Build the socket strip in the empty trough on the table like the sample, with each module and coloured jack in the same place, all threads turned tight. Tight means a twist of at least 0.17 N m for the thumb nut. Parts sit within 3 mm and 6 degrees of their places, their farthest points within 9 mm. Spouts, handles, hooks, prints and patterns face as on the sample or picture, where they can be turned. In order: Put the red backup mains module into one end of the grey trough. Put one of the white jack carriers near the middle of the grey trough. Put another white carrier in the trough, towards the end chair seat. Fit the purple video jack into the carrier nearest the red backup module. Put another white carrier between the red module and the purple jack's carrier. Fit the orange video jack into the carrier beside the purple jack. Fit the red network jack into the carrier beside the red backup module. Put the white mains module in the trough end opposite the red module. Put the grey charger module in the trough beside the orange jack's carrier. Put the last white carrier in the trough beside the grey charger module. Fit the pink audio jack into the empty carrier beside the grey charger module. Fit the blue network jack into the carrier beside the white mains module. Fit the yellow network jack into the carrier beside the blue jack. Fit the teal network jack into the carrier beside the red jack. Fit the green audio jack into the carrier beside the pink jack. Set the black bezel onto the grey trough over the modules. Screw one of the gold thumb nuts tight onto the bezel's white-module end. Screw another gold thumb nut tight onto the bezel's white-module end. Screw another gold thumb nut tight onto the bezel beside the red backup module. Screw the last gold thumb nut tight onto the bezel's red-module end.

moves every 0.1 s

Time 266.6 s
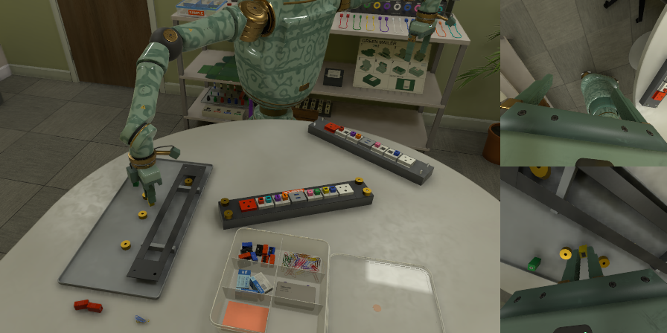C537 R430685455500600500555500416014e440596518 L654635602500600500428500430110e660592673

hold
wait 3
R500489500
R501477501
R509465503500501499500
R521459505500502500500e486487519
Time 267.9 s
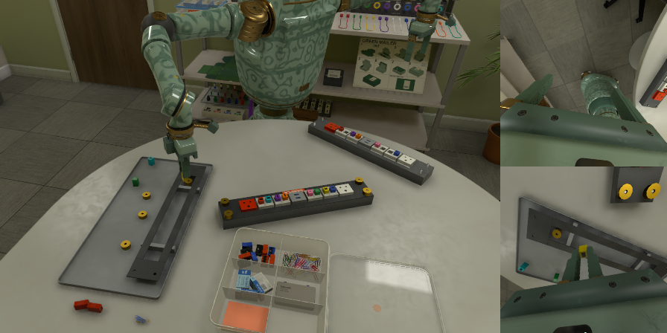C537 R458667462499600499541500409014e434588526 L654635602500600500428500430110e661592673

R563500517501514499500
R563500517501515499500
R562500517500515499500
R561500517500514499500
R561500517500515500500
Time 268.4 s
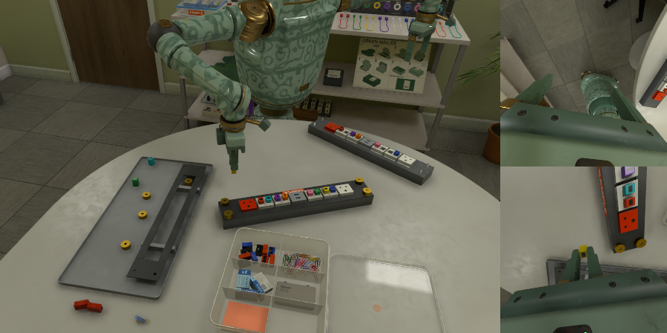C537 R492667471500600500515500401014e440592518 L654635602500600500428500430110e661592673

R561500518500515500500
R561500518500515499500
R561500518500515499500
R561499518500515500500e539516474
R561499518499514500500e544514475
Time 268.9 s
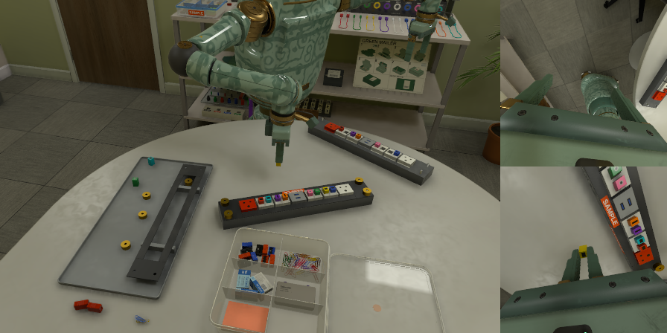C537 R525667481500600500487500401014e457602504 L654635602500600500428500430110e661592673

R560499518499514499500e547514478
R560500519500515499500e550515481
R561500519500515499500
R561500519500515500500
R560499519500515500500
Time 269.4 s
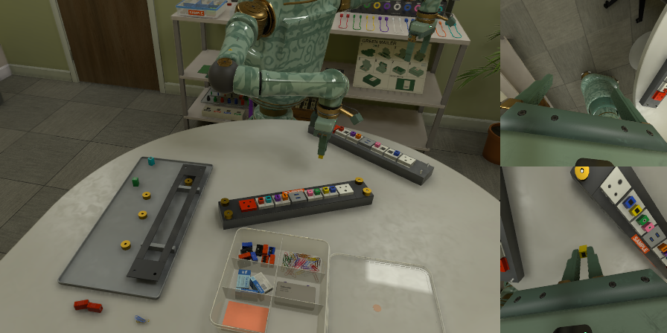C537 R557667491500600500461500408014e485610495 L654635602500600500428500430110e661592673

R560499520499514499500
R560500520499514499500
R560500520500514499500
R560499520500514499500
R560499520499512499500
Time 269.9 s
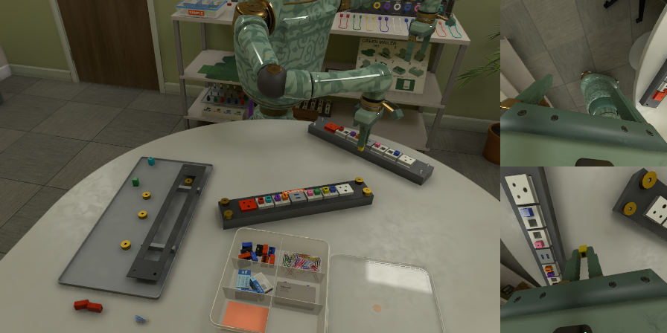C537 R590666502499600500438500422014e518613497 L654635602500600500428500430110e661592673

R558501520499509499500
R552505518500506499500
R541510514500503499500
R523515508
R508516502e507505506
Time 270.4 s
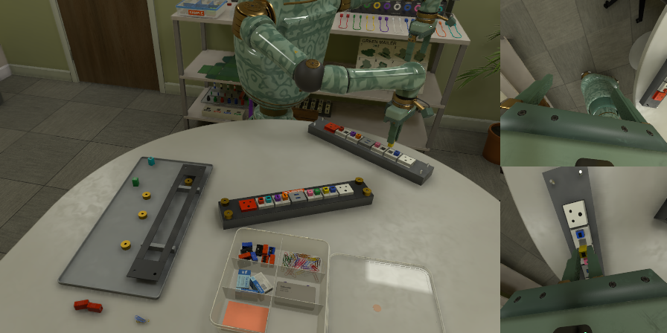C537 R614670511499600500430500429014e542615509 L654635602500600500428500430110e661592673

R500510499e500502500
R499503499e499500499
hold
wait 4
R499499500
hold
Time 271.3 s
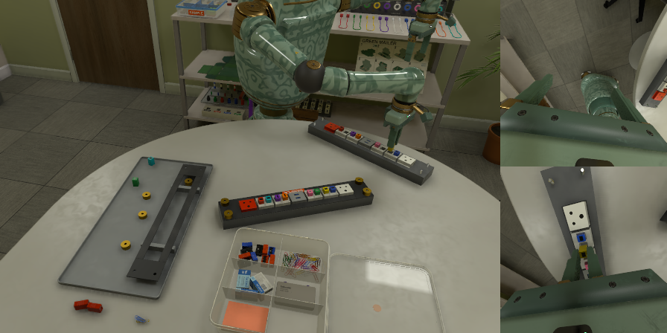C537 R614673510500600500430500428014e542615509 L654635602500600500428500430110e661592673

hold
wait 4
R500502499
R501505499
R500505500
R499505501
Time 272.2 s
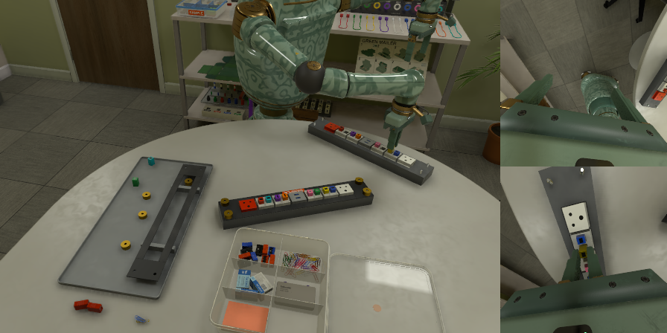C537 R615675510500600500430500428014e542616510 L654635602500600500428500430110e661592673

R499506500
R499508500
R500510500
R500510500
R499512500
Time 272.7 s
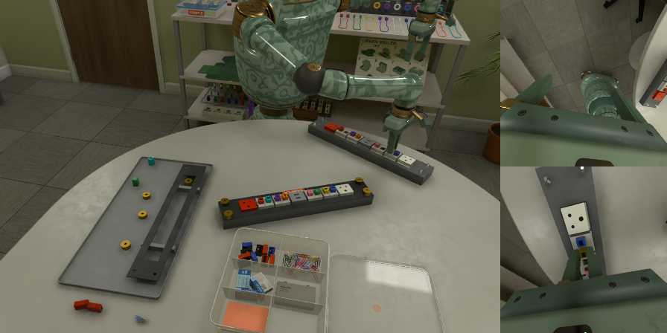C537 R615678510500600500430500428014e542617510 L654635602500600500428500430110e661592673

R499513500
R499511500
R499512500
R499507501
R499503501
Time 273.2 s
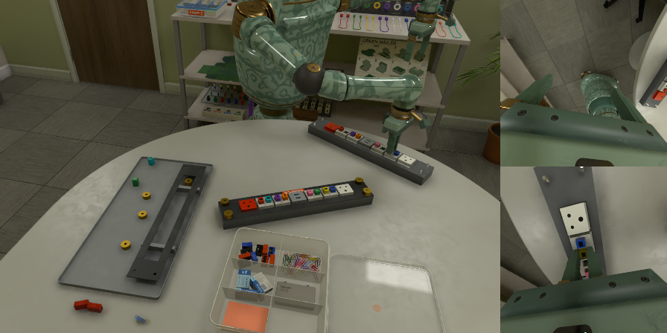C537 R615679510501600500430500428014e542618511 L654635602500600500428500430110e661592673

R499502501
hold
hold
hold
R500500500500500500500
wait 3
R500500500500500500510
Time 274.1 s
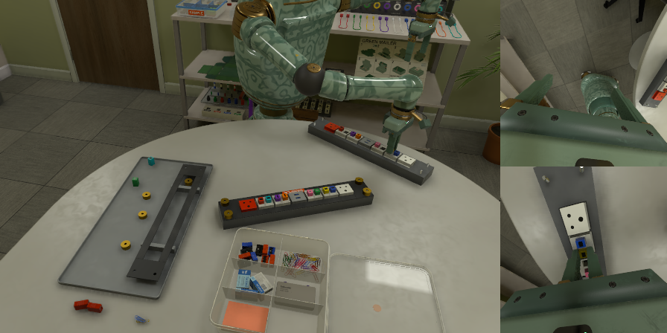C537 R615678510500600500430500428019e542618510 L654635602500600500428500430110e661592673

R500500500500500500508
R499499500
R497493499
R494486497
R481485489
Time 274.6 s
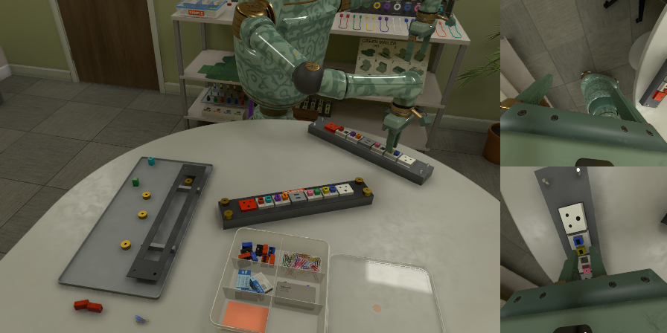C537 R613675508500600500430500428022e541616509 L654635602500600500428500430110e661592673

R464488478
R452492471500499500503
R448496470
R446499471500499501500
R444500472500498501500
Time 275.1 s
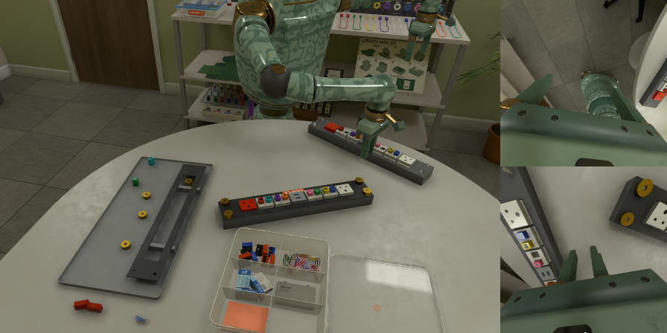C537 R587672493501600499431500427025e517614497 L654635602500600500428500430110e661592673

R442500474
R442500476501499501500
R442500479501498501500
R442499480500498500500
R440499483500498500500
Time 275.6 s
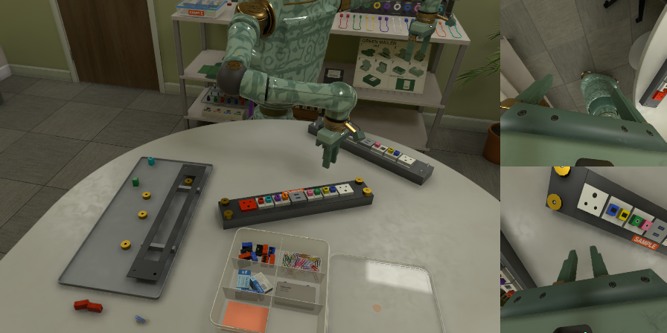C537 R556672481501600499434500425025e487610495 L654635602500600500428500430110e661592673

R440499485
R440499488500499501500
R439500491500498501500
R439500493
R438500495501499500500
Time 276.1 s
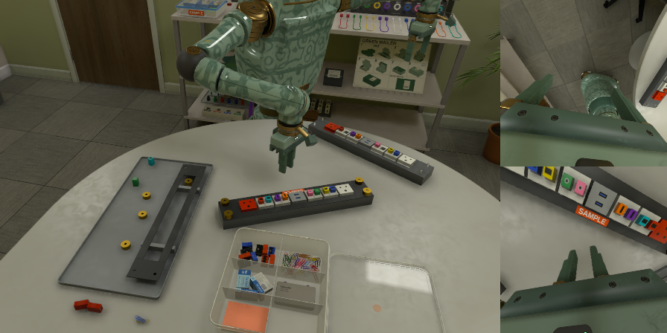C537 R523672475500600499436500423025e460604503 L654635602500600500428500430110e661592673

R438499498501498500500
R439499501500498501500
R439499504
R439499506500499500500
R439499509500498500500
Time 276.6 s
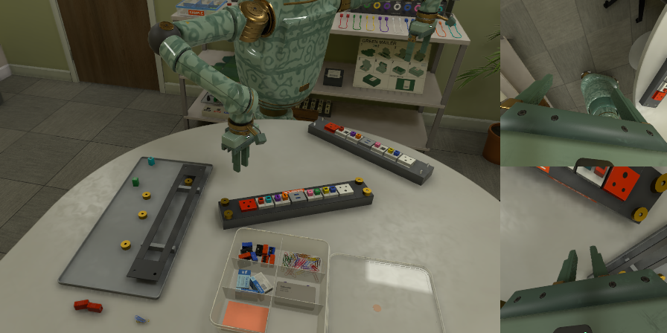C537 R493672476500600499438500422025e439593519 L654635602500600500428500430110e661592673

R439499512
R440499514501499500500e478480536
R441500516501498500500e481483536
R441500518e484484536
R441499520500499501500e487485535
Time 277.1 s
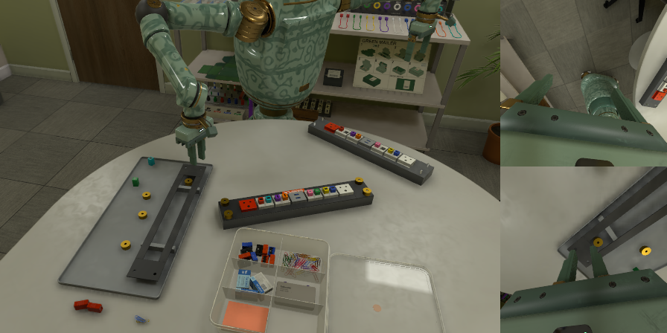C537 R457672484500600500441500420025e428582538 L654635602500600500428500430110e661592673

R443499522500498501500e489487535
R444499524e491489534
R444500526500499500500e493491533
R446502527500499500500e494495531
R454509525e495501522
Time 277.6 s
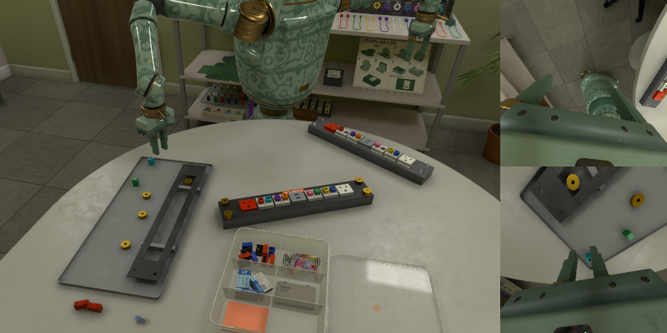C537 R428673498500600499443499418025e423577557 L654635602500600500428500430110e661592673

R465517520e496507512
R478519512e497510505
R491517505
R498511501
hold
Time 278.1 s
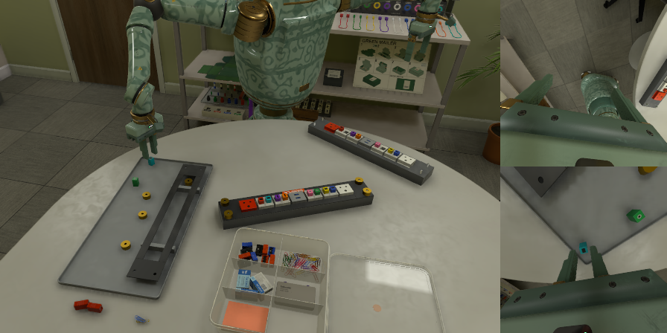C537 R420681502500600499443499418025e422581559 L654635602500600500428500430110e661592673

hold
hold
hold
hold
R501500500
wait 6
R499503501501498500500
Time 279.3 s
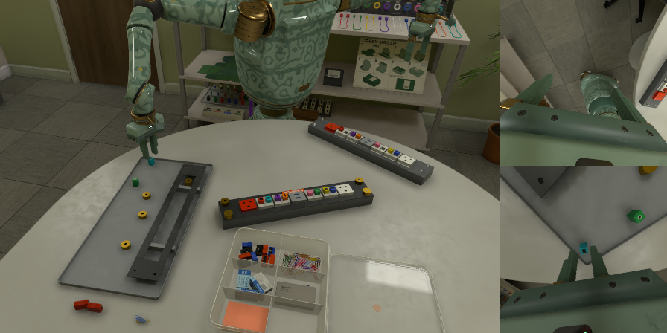C537 R420681502500600499443499418025e422581559 L654635602500600500428500430110e661592673

R499506501501497500500
R499509500
R500509500500499499500
R500506501
hold
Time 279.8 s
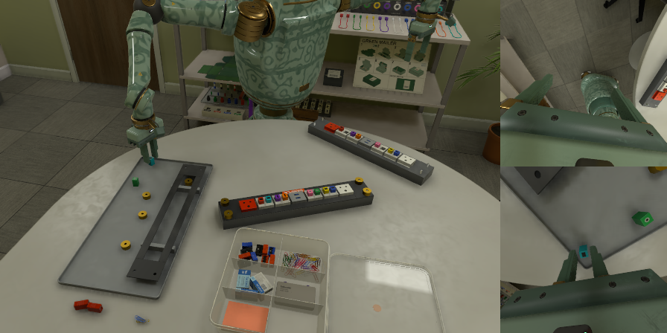C537 R420685502501600500445501416025e422583557 L654635602500600500428500430110e661592673

hold
R500499500500500501482
hold
R500500500500500500500
hold
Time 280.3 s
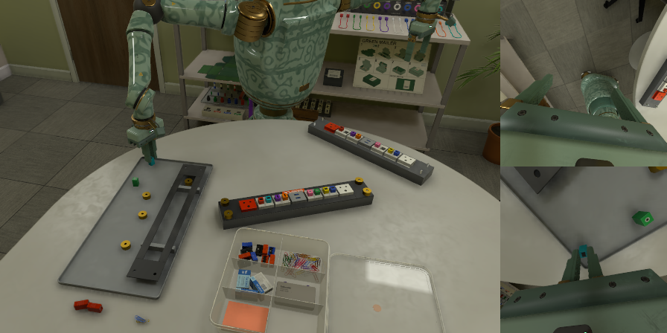C537 R420685502500600500445500416014e422583557 L654635602500600500428500430110e661592673

hold
hold
R500489500
R501478499
R508466492
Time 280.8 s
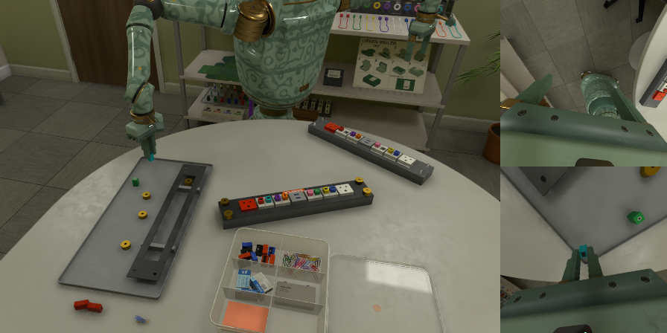C537 R420679502500600500445500416014e422580559 L654635602500600500428500430110e661592673

R518462482e504484498
R531469471e505492485
R541481462500501500500e507500471
R547491458e509506461
R549496458500502500500e510510460
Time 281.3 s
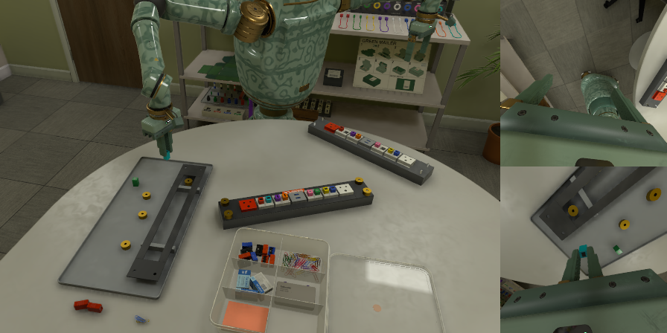C537 R440667484500600501444500417014e425576548 L654635602500600500428500430110e661592673

R550498460e512514459
R551500462499502500500e515517459
R553500464499502500500e518519460
R554500467e520521462
R556500470499501500500e523524463
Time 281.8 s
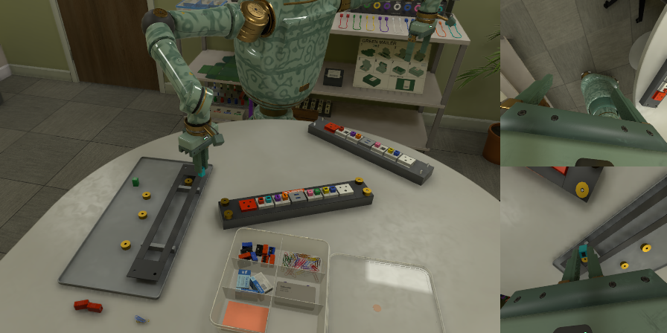C537 R469666465500600501442500419014e434586526 L654635602500600500428500430110e661592673

R557500474499502500500
R560500478499502500500
R561499482499502500500
R562499488500502500500
R563500494500502499500
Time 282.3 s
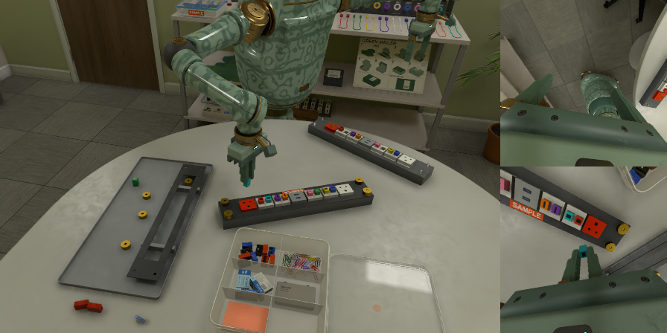C537 R502666455500600501438501421014e450600509 L654635602500600500428500430110e661592673

R563500502499502499500
R562499510499502500500
R560499518e534510484
R558500524500501500500
R555500531500502499500
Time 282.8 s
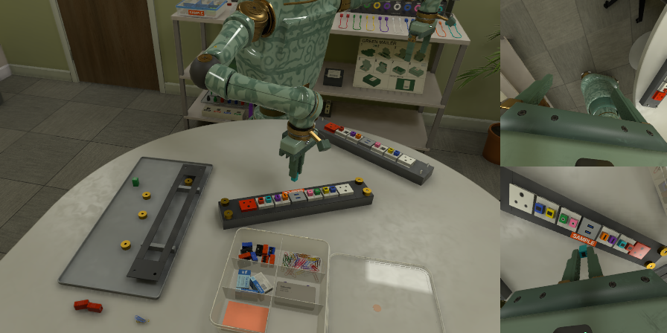C537 R534666463500600500436500423014e469608499 L654635602500600500428500430110e661592673

R551500537500502499500
R547499542500502500500
R545499546500502500500
R541499549
R538499551500502499500
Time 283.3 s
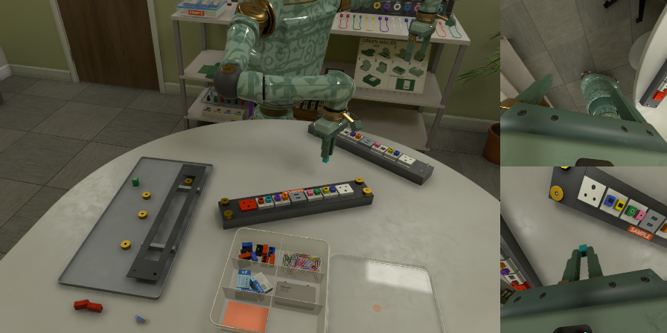C537 R557666485500600499434499425014e485613496 L654635602500600500428500430110e661592673

R535500553
R533500555501502500500
R531500555
R529499557500501500500
R527500558500501499500e541506506
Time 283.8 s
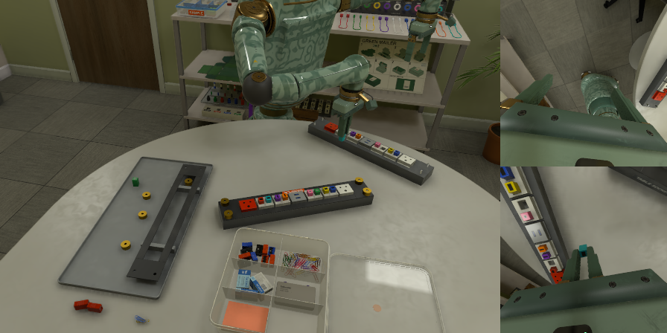C537 R576666518500600499431499428014e505619496 L654635602500600500428500430110e661592673

R525501557e542501507
R520505551501501500500e538501509
R516510542e531503510
R510514525e518502506
R503515511
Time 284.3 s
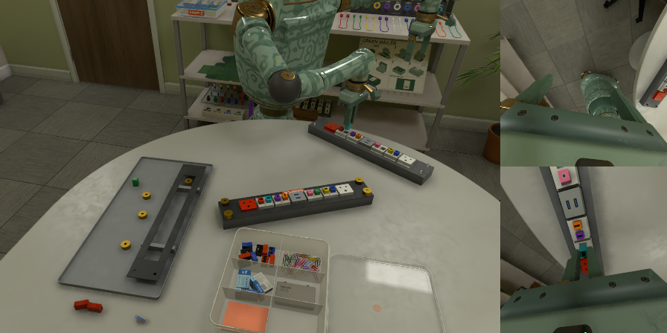C537 R585671539500600500430500429014e523619501 L654635602500600500428500430110e661592673

R500509503
hold
hold
hold
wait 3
R499502500
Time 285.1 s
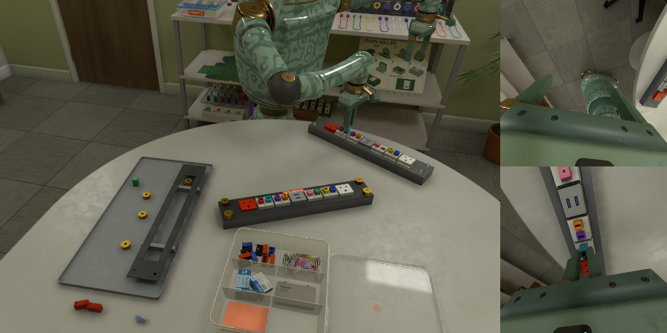C537 R585673539500600500430500429014e523621501 L654635602500600500428500430110e661592673

R498505500
R498506500
R499505501
R499506501
R500509500
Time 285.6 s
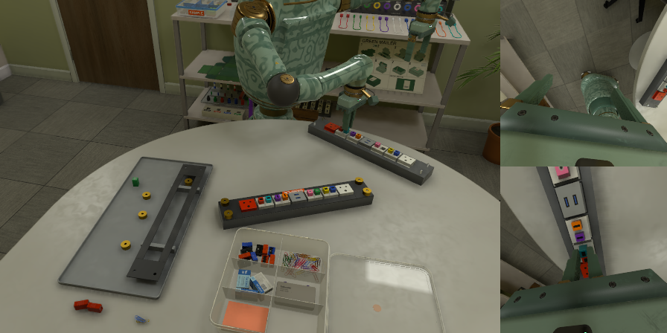C537 R584676539500600500430500429014e522622501 L654635602500600500428500430110e661592673

R499509500
R499510500
R499512500
R499513500e499503501
R499512501
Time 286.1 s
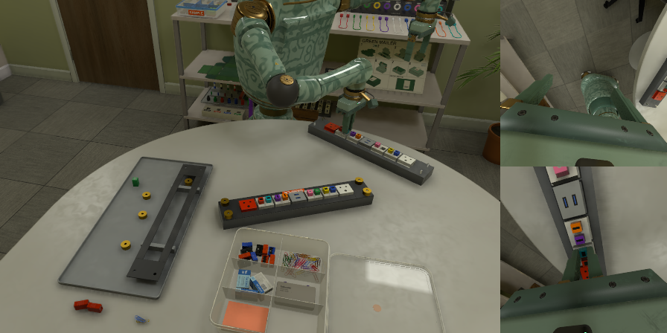C537 R584678539501600500430500429014e522623502 L654635602500600500428500430110e661592673

R499513501e500500500
R499508501
R499502500
R499501501
hold
R499501501
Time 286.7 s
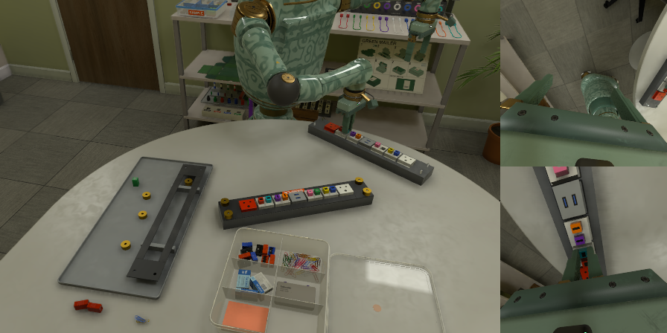C537 R584679539500600500430500429014e522621501 L654635602500600500428500430110e661592673

hold
R500500500500500500500
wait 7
R500500500500500500510
R500500500500500500508
hold
R498495499
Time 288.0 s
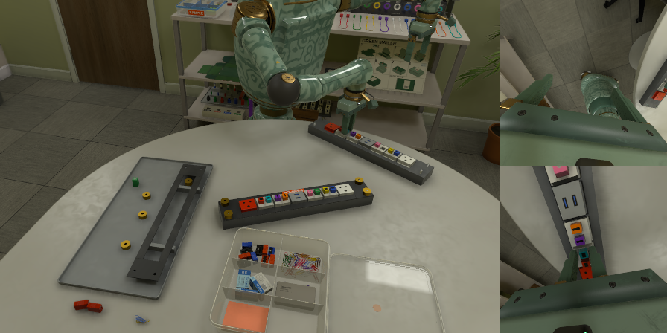C537 R585679539500600500430500429022e522621501 L654635602500600500428500430110e661592673

R497487496
R492484482
R486488464500501500503
R480492451500503500500
R477496446500504500500
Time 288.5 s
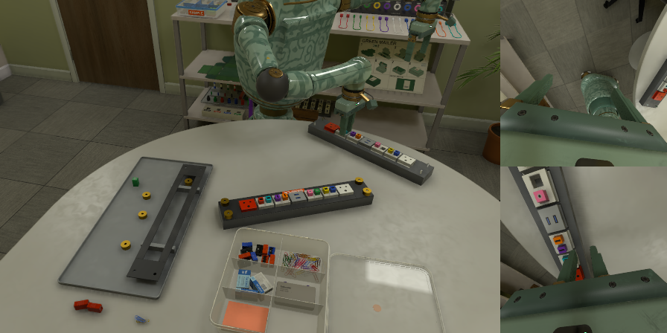C537 R579673525501600500429500430025e512616497 L654635602500600500428500430110e661592673

R475498444500505500500
R473499445500506501500
R471500446500507501500
R469500447500508500500
R467500448499508500500
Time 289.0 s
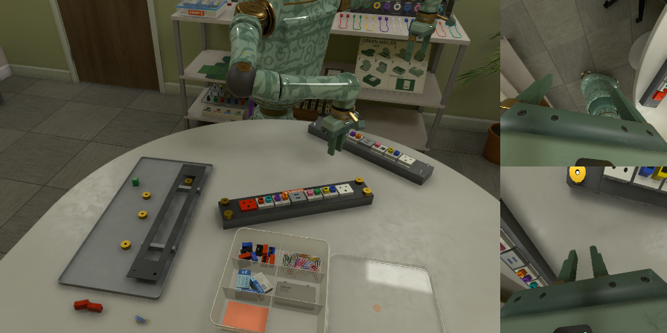C537 R564672495500600501421501439025e492611494 L654635602500600500428500430110e661592673

R464500451499507500500
R462499453499507500500
R459499454500507500500
R456500457500507500500
R453500461499508501500
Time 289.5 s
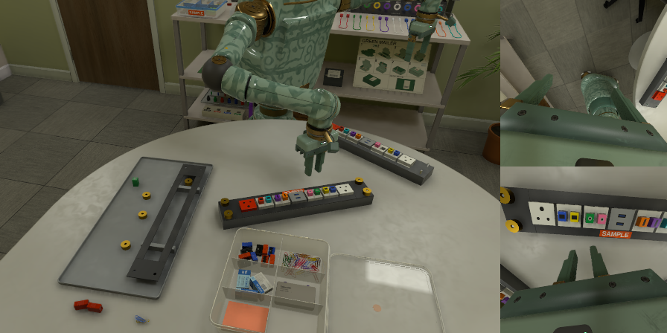C537 R546672472501600501414501449025e476607497 L654635602500600500428500430110e661592673

R450499465499508501500
R448499469500507500500
R445500473500507500500
R443500478500508500500
R441499483499508500500
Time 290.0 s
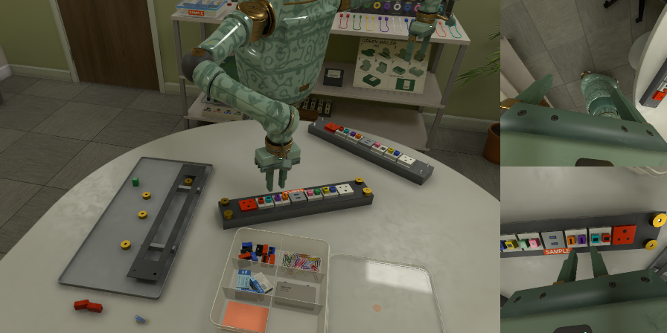C537 R515672453501600501407501463025e462604502 L654635602500600500428500430110e661592673

R440499488499507501500
R439499493500507501500
R439500499500507500500
R439500503500507500500
R439499507500508500500
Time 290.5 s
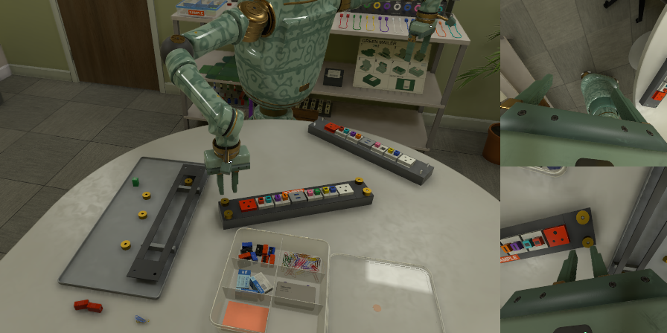C537 R482673450500600500403500476025e447598511 L654635602500600500428500430110e661592673

R439499511500508500500
R440499514500507500500
R441499517500507501500e479487525
R441500520500507501500
R443500522500507500500
